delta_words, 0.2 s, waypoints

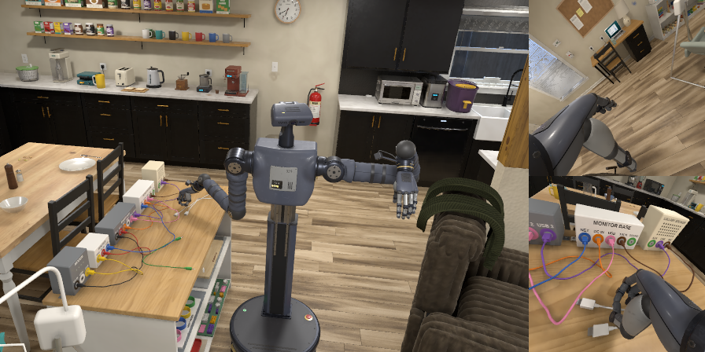R -437 1165 2076, -22 94 -27, -77 0 64, 0, tips 18 39 106, 20 50 108, 7 44 65, -10 42 58, -22 41 53. L 529 725 1337, 0 100 0, 12 0 99, 96, tips 15 12 123, 21 -106 124, 4 -106 125, -13 -107 122, -28 -104 102. Base. Camera 1198, 2 42 91, 100 -4 0

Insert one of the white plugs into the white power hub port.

R down 1 near 1 ccw 1t500502500i500499499m500500502r500500502l500499501 L right 0 B500500500
